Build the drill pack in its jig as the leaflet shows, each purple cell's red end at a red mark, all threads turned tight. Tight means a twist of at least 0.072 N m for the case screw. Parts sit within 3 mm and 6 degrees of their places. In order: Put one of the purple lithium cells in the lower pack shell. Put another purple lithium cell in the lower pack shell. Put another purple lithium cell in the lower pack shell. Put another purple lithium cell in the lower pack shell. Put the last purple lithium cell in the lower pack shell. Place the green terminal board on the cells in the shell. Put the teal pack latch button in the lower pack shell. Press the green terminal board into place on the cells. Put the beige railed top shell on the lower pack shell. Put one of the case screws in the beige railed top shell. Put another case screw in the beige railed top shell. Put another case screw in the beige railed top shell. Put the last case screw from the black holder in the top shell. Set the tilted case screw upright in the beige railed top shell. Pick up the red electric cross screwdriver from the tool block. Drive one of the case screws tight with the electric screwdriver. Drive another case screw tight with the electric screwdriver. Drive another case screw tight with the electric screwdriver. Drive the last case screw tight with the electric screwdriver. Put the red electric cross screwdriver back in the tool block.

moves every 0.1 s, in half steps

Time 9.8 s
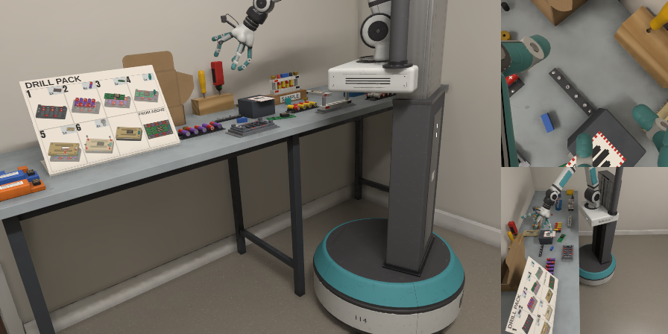C518 R481521656438577517571545554099t500442647i613463629m534546647r466546647l387463629e602418622

R501480496t500507500m496494500r504494500
R490508473497496492500t500510500m494491500r506492500
R478544451493492483500t500511500m493490500r507490500
R472566442490492477500t500512500m493490500r507490500
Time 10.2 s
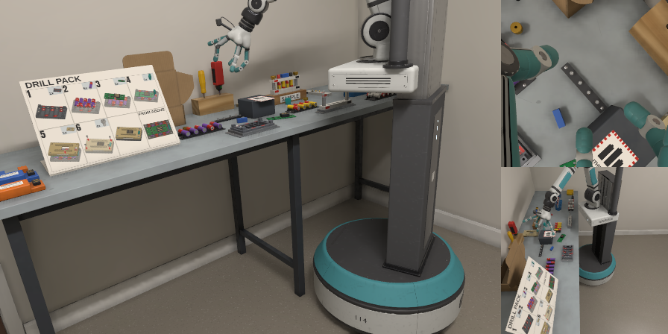C518 R478526648445582512573541555077t500454647i613463629m527537647r472538647l387463629e598419622

R473570444489494471500t500512500m493490500r507490500
R473570446489496467500t500512500m493490500r507490500
R473568444489496467500t500511500m493490500r507490500
R475568443490496465500t500511500m493490500r507490500
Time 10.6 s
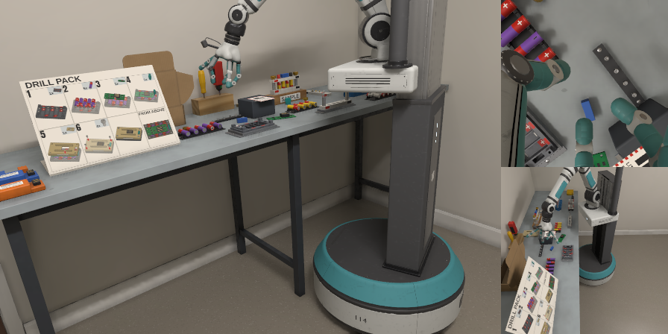C518 R472542635467594504579525555049t500468647i613463629m519526647r480527647l387463629e580425623

R475568443492498465500t500511500m492490500r508490500
R473570444493498469500t500504499i499500501m497497499r503497499l501500501
R475570443496496472500t500514494i496501504m492490495r508490495l504501504
R475570443498494474500t500503500i499500500m498497500r502498500l501500500
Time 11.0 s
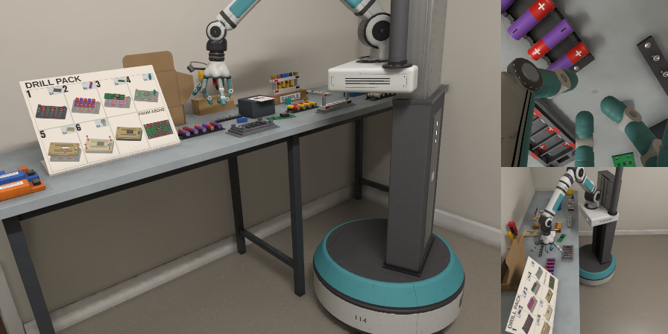C518 R466559622491600501582507557026t500480644i612464630m512517645r487518645l388464630e560438620

R475564447498496476500t500503499m498497499r502498499
R487538470498498486500t500509495i499500501m494491495r506492495l501500501
R498510490t500499501i503499497m500500501r500500501l497499497
Rt500505498i502499498m497496498r503496498l498499498
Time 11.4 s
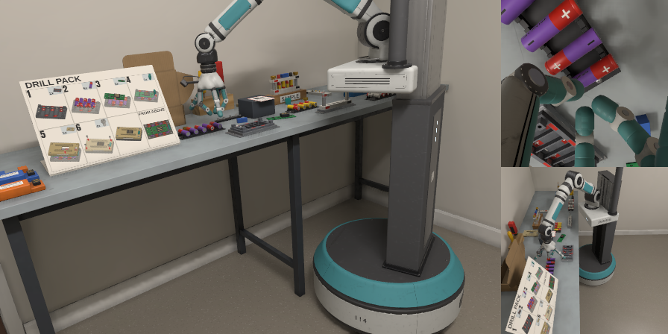C518 R464566616500600500582500558017t500484643i610464632m509513644r490514644l390464632e550448617

Rt500493505i503499497m504505504r496505504l497499497
R502498502i504499497r498502502l496499497
Rm503504502
R502498502i503499497r499501501l498499498
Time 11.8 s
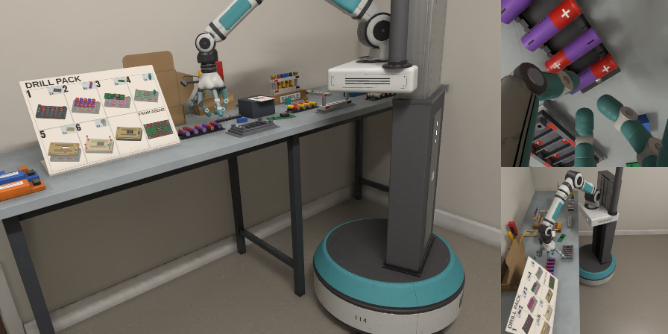C518 R464566617500600500582500558026t500479647i612464630m512517647r488517646l388463630e550448617

R500498502i501500499l499500499
hold
hold
hold
R503520506
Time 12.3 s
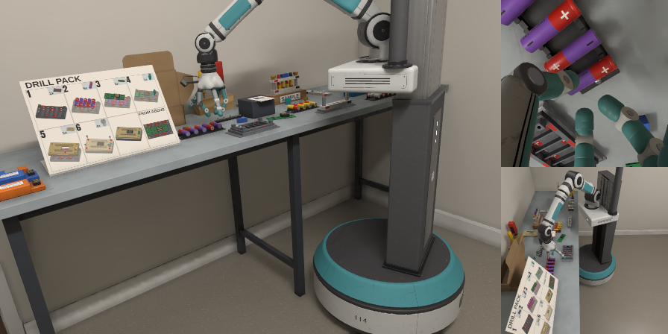C518 R464566617500600500582500558026t500479647i613464629m513517646r488517647l387464629e550448617

R504540512
R504542510
R503530504
R504516499
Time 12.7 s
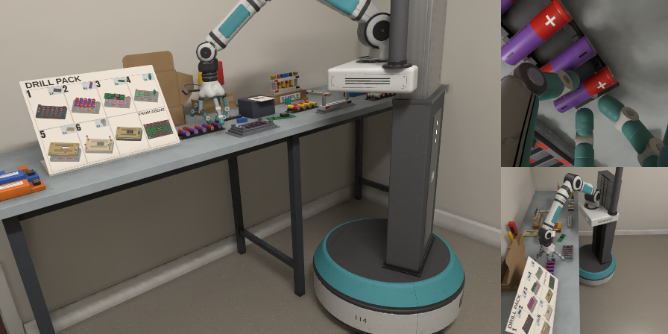C518 R464575618500600500582500558026t500479647i613464629m513517646r488517647l387464629e547452618

hold
Rt500499500
hold
hold
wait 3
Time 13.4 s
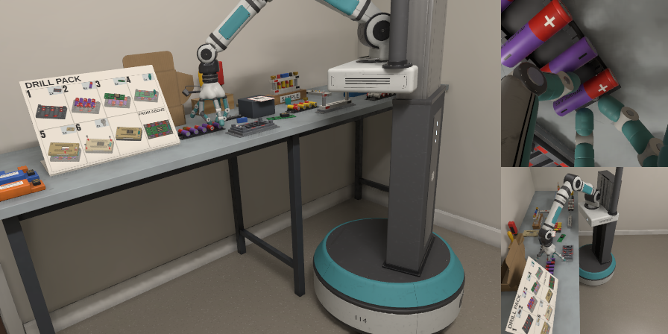C518 R464575618500600500582500558026t500480646i613464629m513517646r488517647l387464629e547453618

Rt500498500
hold
hold
hold
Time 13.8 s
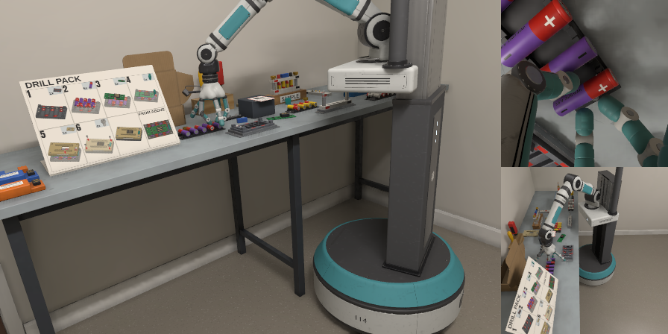C518 R464575618500600500582500558026t500479646i613464629m513517646r488517647l387464629e547453618

R502498500t500498501
Rt500502501m498497500r502497500
Rt500503501m497496500r503496500
Rt500504501
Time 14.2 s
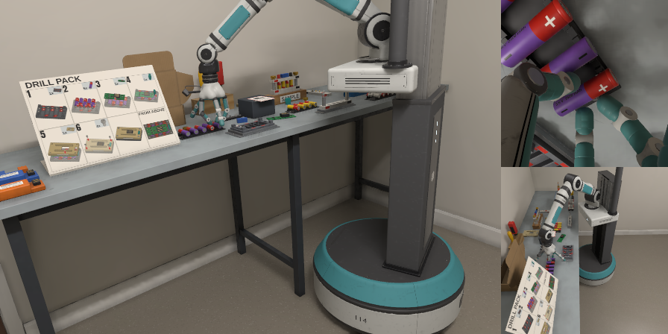C518 R464575618500600500582500558022t500480647i613464629m511515647r489515647l387464629e547453618

Rt500505500m497496500r503496500
Rt500505500m497496500
Rt500506500m500500499r500500499
Rt500505500m500501499r500500499
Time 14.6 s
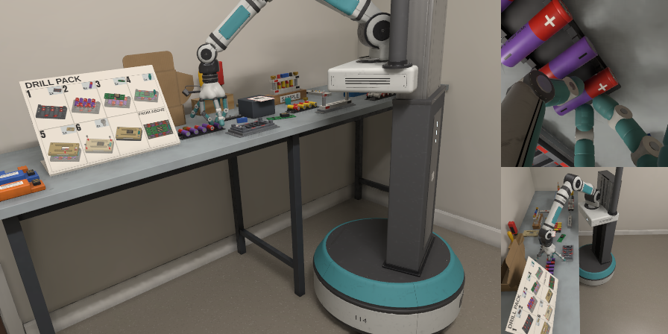C518 R464575618500600500582500558015t500486647i613464629m509513647r491513647l387464629e547453618

Rt500506499
Rt500503497i499500501m497495498r503495498l501500501
Rt500504497i496501504m496492497r504493497l504501504
Ri494502505m495492497l506502505
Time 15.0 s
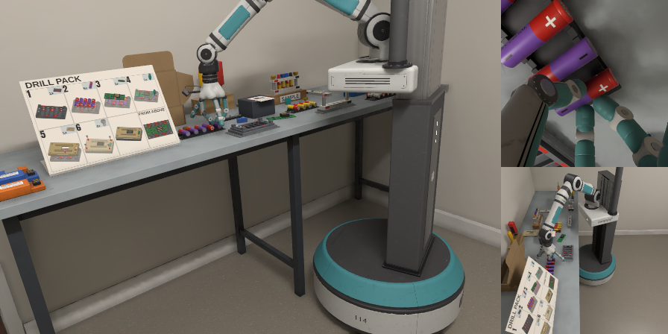C518 R464575618500600500582500558013t500488646i612464630m509513647r491513647l388464630e547453618

Rt500504497
Rt500506497i496501503r503494497
Ri494502504l506502504
Ri494502504m498494497l506502504
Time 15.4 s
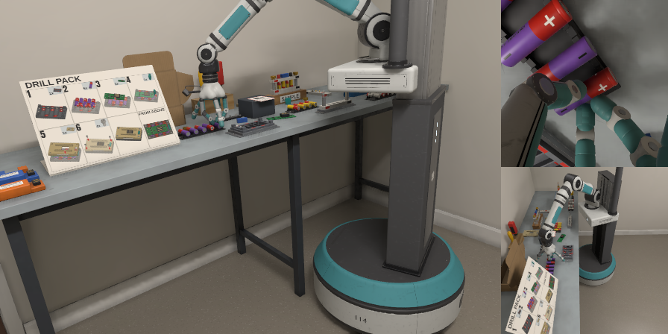C518 R464575618500600500582500558011t500489646i606466635m507513647r492513646l394466635e547453618

Rt500502499i498501501m499497499r501497499l502501502
Rt500499500i503499498m500499500r500499500l497499498
Rm501500500r499500500
R504500499t500498500m501501500r499501500
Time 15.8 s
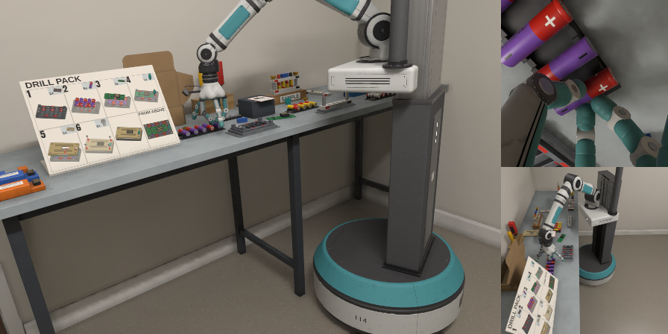C518 R464575618500600500582500558012t500488646i605466635m508513647r492513647l395466636e547453618

R504502499
R506502499t500497500m501502500r498502500
R506502501t500493500i501500499m504504500r496504500l499499499
R504502501t500492500i504499497m504504499r495504499l496499497
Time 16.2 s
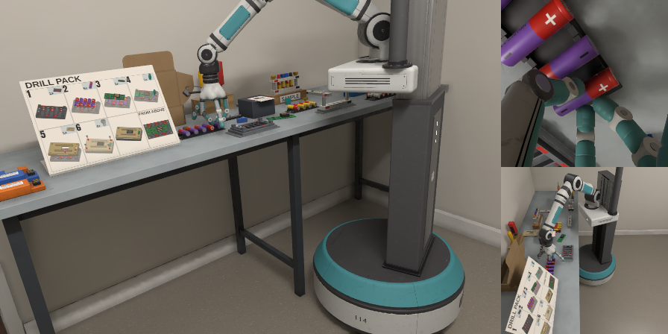C518 R464576618500600500582500558017t500485646i606466635m509515647r491515647l394466635e547452618

R504500501t500493501i505498496m503502500r497503500l495498496
Rt500498501i505498496m501500500r499500500l495498496
Rl497499497
R502498500
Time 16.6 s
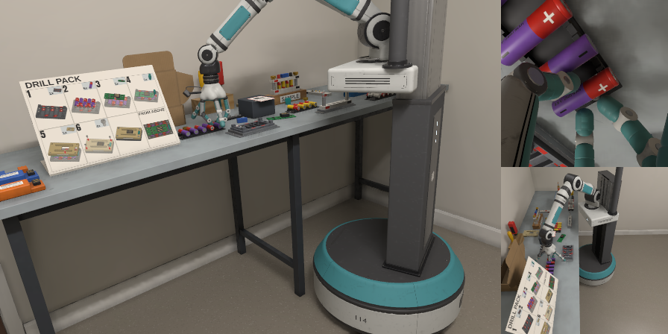C518 R465576618500600500582500558025t500480647i612464630m512517647r488517646l388463630e547452618

Ri501500499l499500499
hold
Rt500504500m498497500r502498500
Rt500505500m497496500r503497500
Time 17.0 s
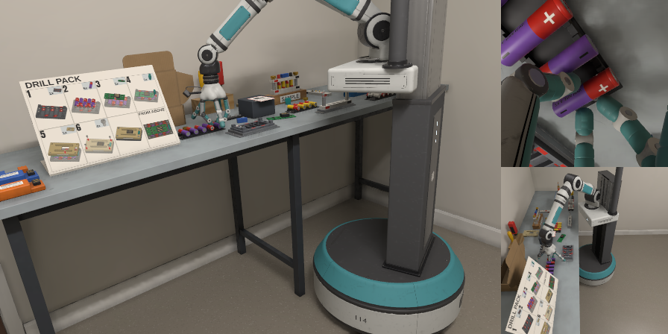C518 R465576618500600500582500558023t500481647i611464631m511516647r488516646l389464631e547453618

Rt500505500m497496500r503497500
Rt500505500m497495500r503496500
Rt500500499m500499500r503496500
Rt500504498m498497498r501498499
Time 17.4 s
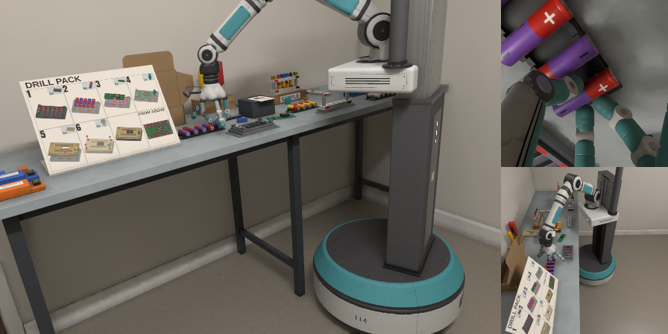C518 R465576618500600500582500558016t500484648i611464631m509513648r491514647l389464631e547452618

Rt500509495i499500500m495493495r503495496l501500500
Rt500514493i496501503m493490493r505492494l504501503
Rt500514492i494502505m494490493r506491493l506502505
Ri494502505m495489494r504491495l506502504
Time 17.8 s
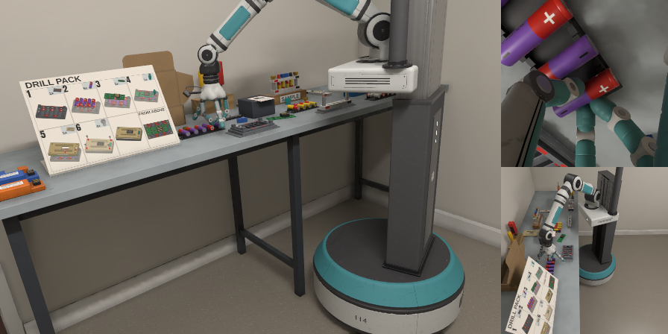C518 R465576618500600500582500558012t500487646i605466636m507512646r493513645l395466636e547452618

Ri496501503l503501503
Rl502501501
Ri498500501m497489494
R502486500l501500501
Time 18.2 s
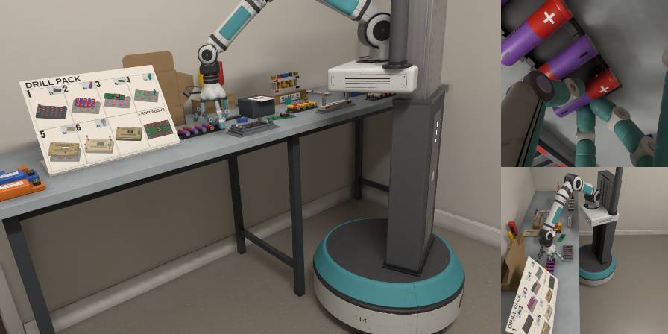C518 R465576618500600500582500558012t500487646i600467640m507512646r493513646l400468640e547452618

R502468500i498501501l505502503
R510458496500482500500i497501502
R522458488500454500500i496502502r503490495l503501502
R530466483500436500500i496502502l503501501
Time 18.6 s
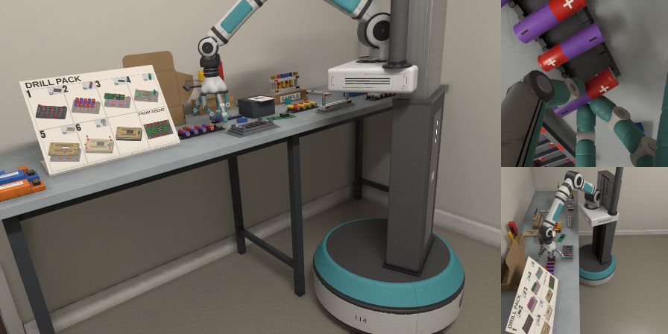C518 R467569617500600500571500571012t500487646i597468641m507512646r493512646l405469642e551448617

R530476483500428500500
R526484486500426500500i496501502m498489495r502490495
R524486486500426500500i495501502l504501502
R524490486500426500500
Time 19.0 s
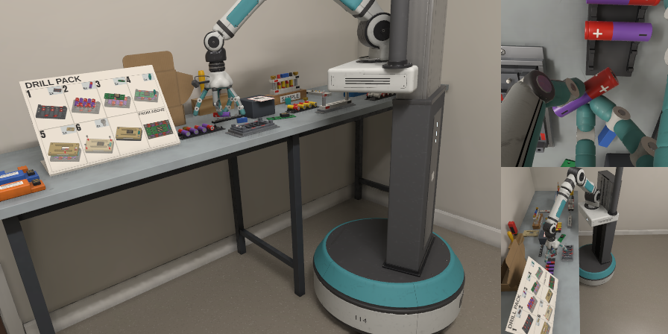C518 R472565613500600500522500598012t500487646i593470644m507512646r493512646l407470643e555443616

R524492486500426500500
R524494486500426500500
R524496488500426500500
R524498488500424498500m499488494l501500500
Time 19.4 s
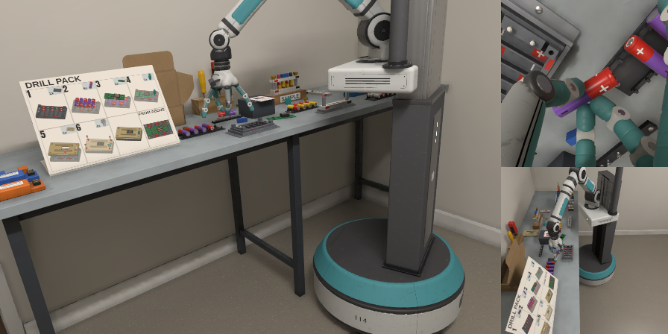C518 R477564610500600500466500594012t500487646i590471645m507512646r493512646l410471645e559440615

R522496488500424500500
R522496486500426500500
R524498486500426500500
R524500488500426500500
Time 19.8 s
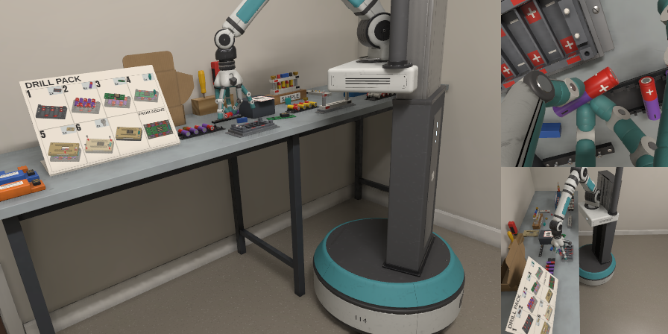C518 R482564607500600500420500560011t500487646i590471645m507512646r493512646l411471645e561437613

R522500488500426500500r501489494
R524502486500426498500
R524504486500426500500
R524508486498426500500
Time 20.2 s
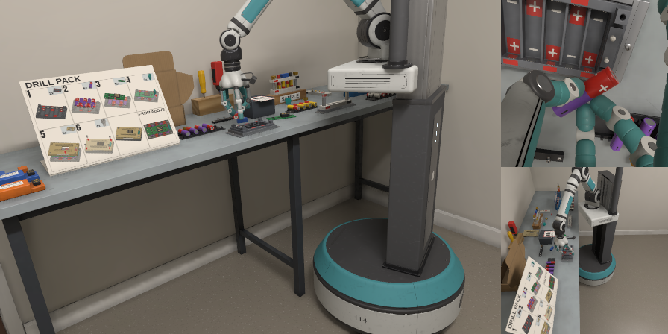C518 R487565605500600500400500506011t500486646i590471645m507512646r493512645l411471645e564436612

R526508486500426500500
R530512483500424500500
R531514481500424500500t500512493m500488494r500489495
R526512486500446500500
